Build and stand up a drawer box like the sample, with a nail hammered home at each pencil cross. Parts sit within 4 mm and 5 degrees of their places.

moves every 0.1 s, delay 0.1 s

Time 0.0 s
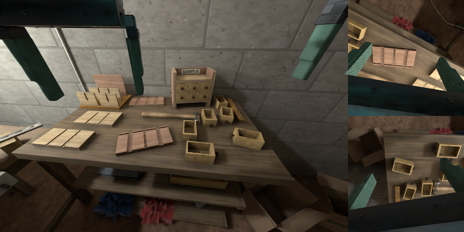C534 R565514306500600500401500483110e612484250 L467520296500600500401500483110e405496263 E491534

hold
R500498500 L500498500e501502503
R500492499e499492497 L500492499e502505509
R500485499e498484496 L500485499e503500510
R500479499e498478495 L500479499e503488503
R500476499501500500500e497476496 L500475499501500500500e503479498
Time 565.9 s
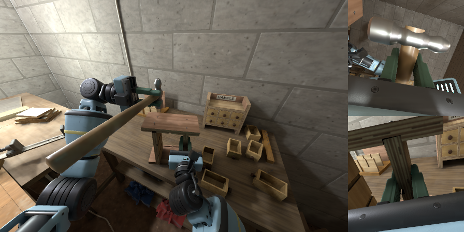C534 R508588342507499600600502493018e563626253 L486543334598504480505400503024e426593283 E496535

L497511500
L507422501e499454530
L506450501
L497553499
L492584501
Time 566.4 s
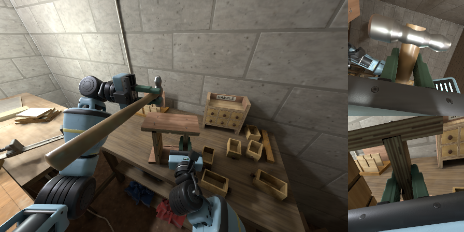C534 R508588342507499600600502493018e563626253 L486546334598504480505400504024e425595283 E496535

L499489500
L508420502
L505467500
L495573500
L493572501
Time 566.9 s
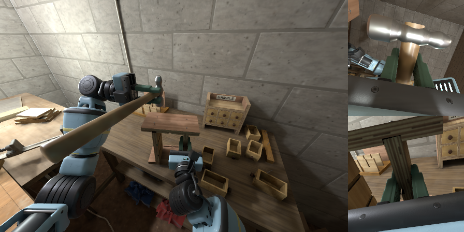C534 R508588342507499600600502493018e563626253 L486549334598504480505400504024e425596281 E496534

L500463500
L508419501
L503486498
L494585500
L494555502
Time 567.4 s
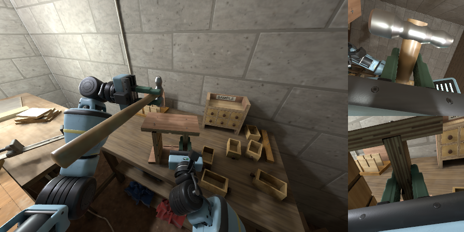C534 R508588342507499600600502493018e563626254 L485551334598504480505400504024e425598281 E496534

L503444500
L508425501
L501508498
L493591501
L495534501e495518488
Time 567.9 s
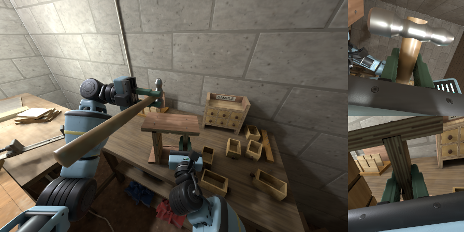C534 R508588342507498600600502493018e563626254 L485554334598504480505400504024e426598280 E496534

L505431501
L507435501
L500530499
L492591502
L497512501
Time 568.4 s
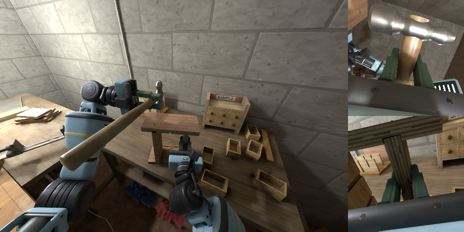C534 R508588342507498600600502493018e563626254 L485557334598504480505400505024e425598280 E496534

L507422502
L507448501
L497550499
L492589501
L497514500
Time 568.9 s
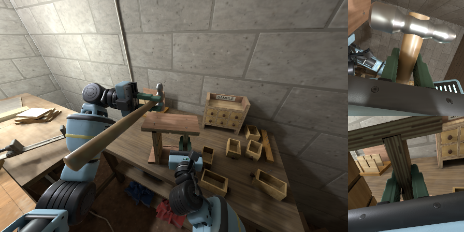C534 R509588342507498600600502493018e563626254 L485558334598503480504400504024e426599280 E496534

L505463502
L505464502
L501486499
hold
hold
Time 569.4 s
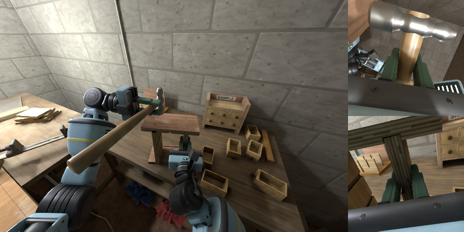C534 R509588342507498600600501493018e564626253 L486549334598504480505400505024e426593284 E496535

hold
L500488500
L500476499502500500500
L501467498506499501500
L502464497510498501500
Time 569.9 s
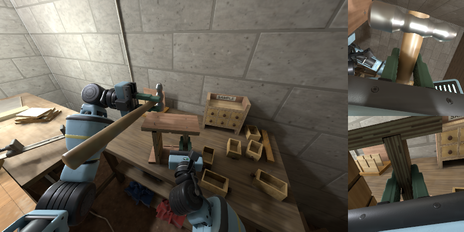C534 R509588342507498600600501493018e563626253 L486542334598505481505400503024e426588286 E496535

L503465495514497501500
L503470494517496502500
L503473494518496502500
L503474493518496502500
L503478491518496502500
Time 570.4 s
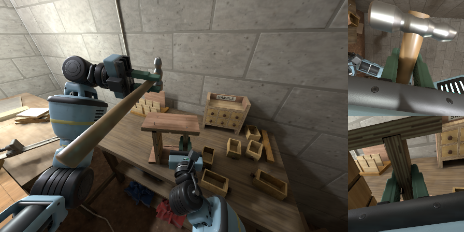C534 R509588342507498600600501493018e563626253 L487526331599512489509404475024e425578291 E496535

L504482488519496502500
L505487485518496501500
L506490484518496501500
L506492483518496501500
L506492483518496501500
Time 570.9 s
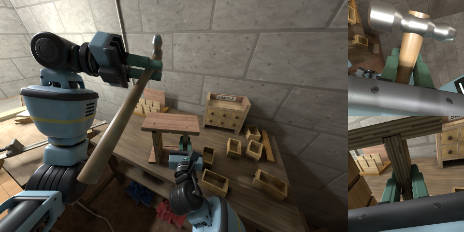C534 R509588342507498600600501493018e563626253 L490518324598517502516418444024e424577291 E496535

L506492483517496501500
L506491483517496501500
L506491483518496502500
L505491484518496502500
L505494486518496502500
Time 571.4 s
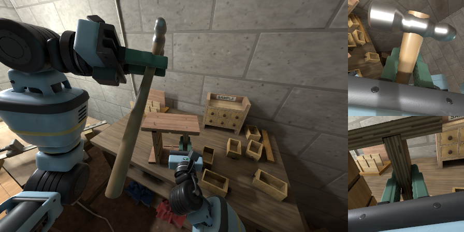C534 R509588342507498600600501493018e564626253 L493513315597517516523442422024e423577291 E496535

L505498488518496502500
L504504493518496503500
L503508497518496503500
L503511500517497504500
L503512501516497504500
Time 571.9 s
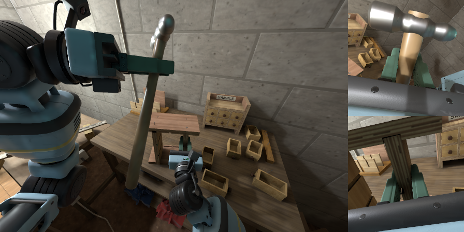C534 R509588342507498600600501493018e564626253 L496515310594515529532476409024e420580289 E496535

L502511501515496504500
L502509500514497503500
L501507500511498503500e499509495
L501506501508498502500
L501503500
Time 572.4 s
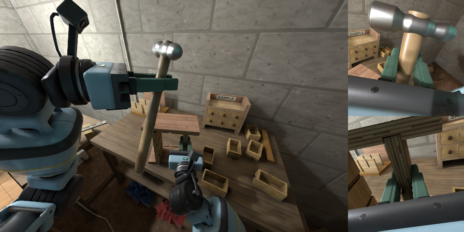C534 R509588342507498600600501493018e564626253 L497520311592513537537498407024e419585287 E496535

hold
hold
hold
L500499500501500500508
hold
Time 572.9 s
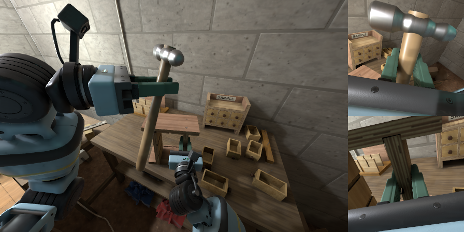C534 R509588342507498600600501493018e564626253 L497521311592512538538500407024e419586286 E496535

L500499500
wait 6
L500500500
hold
hold
hold
L500500500500500500510
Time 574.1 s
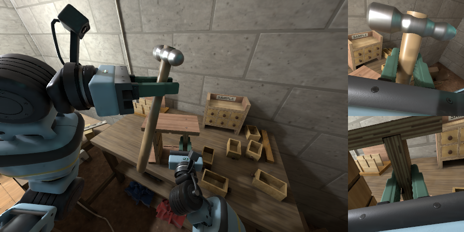C534 R509588342507498600600501493018e564626253 L497521311592512538538501407024e419586286 E496535

L500500500500500500505
hold
L500499500
hold
hold
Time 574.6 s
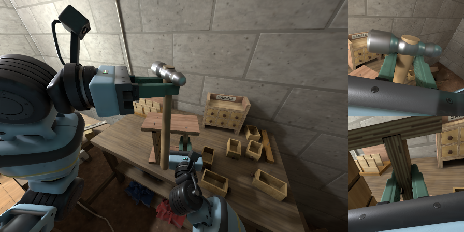C534 R509588342507498600600501493018e564626253 L497522311592512538538501407029e419586286 E496535

L500498500501500496500
L500497500504500490500
L500497500504500490500
L500498500502500495500
L500498500501500498500
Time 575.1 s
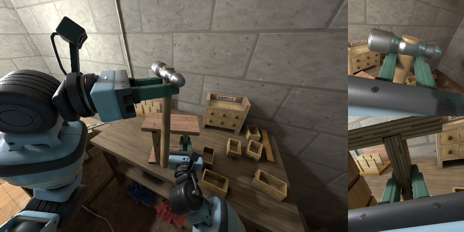C534 R509588342507498600600501493018e564626253 L497521311593501538538500407029e420592283 E496535

hold
hold
L500499500500500500471
hold
hold
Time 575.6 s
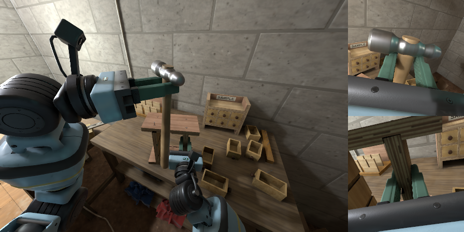C534 R509588342507498600600501493018e564626253 L497520311593500538538500407025e421592283 E496535

hold
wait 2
L501499500497502500500
L502499501493503501500
L504498502489505501500
L505498502487507501500
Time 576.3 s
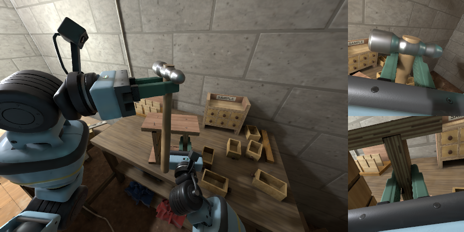C534 R509588342507498600600501493018e564626253 L497520311594503535535494407025e421590285 E496535

L505497502485508501500
L505497503484507502500
L505496503484507502500
L505496502484508501500
L504497502483508501500e510491506
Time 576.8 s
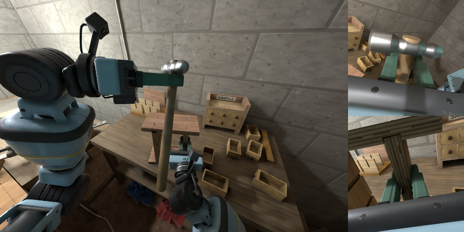C534 R509588342507498600600501493018e564626253 L500519313597514519523467408025e423582289 E496535

L503498503483507501500
L502499503483506501500
L501499503483506500500
L499500504483506500500
L498501504483506500500
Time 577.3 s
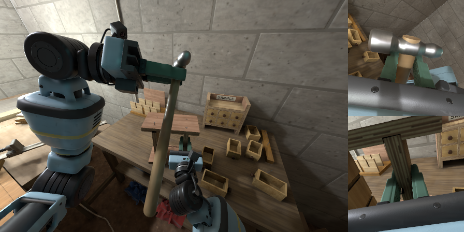C534 R509588342507498600600501493018e564626253 L501519314598518501512439422025e427579291 E496535

L497504506482505500500
L496507508482504499500
L494509509482503499500
L492510509481502499500
L491511509481502498500
